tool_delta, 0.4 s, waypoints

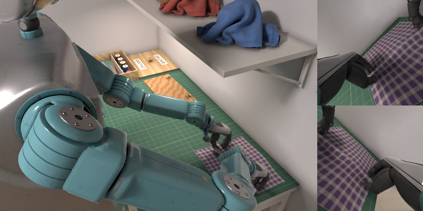R 284 773 565, 0 100 0, 93 -1 37, 15, tips 16 36 122, 21 62 124, 4 68 124. L 211 773 756, 1 100 0, -93 1 -37, 13, tips 16 -36 122, 21 -62 124, 4 -67 124. Base. Camera 1587, -2 59 80, 100 4 0

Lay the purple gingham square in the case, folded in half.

R499501500500500500493t500506499i500495499m500496500 L500500500499500500491t500495500i500504499m500505499 B500500500
